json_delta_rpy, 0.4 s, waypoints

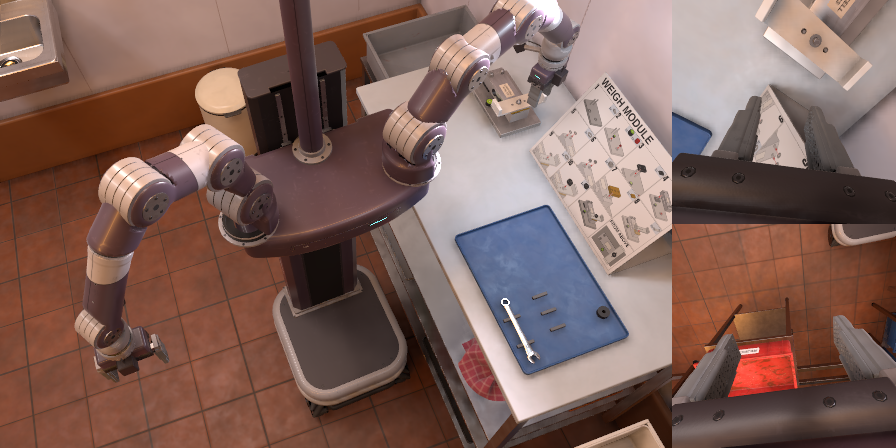R 237 -498 244, 0 0 -100, 0 100 0, 94. L -100 646 189, 0 0 -100, -39 92 0, 45. Base. Camera 777 -224 1496, -48 15 -87, 37 93 -4

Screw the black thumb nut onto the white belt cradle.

{"right": {"position": {"x": 0.3, "y": -0.3, "z": -0.2}, "rotation": {"roll": 0.0, "pitch": 0.1, "yaw": 0.0}}, "left": {"position": {"x": 100.9, "y": -20.7, "z": -11.9}, "rotation": {"roll": -0.7, "pitch": 0.1, "yaw": 11.2}}, "base": {"forward": 0.2, "left": -0.1, "turn_left": 0.0}}
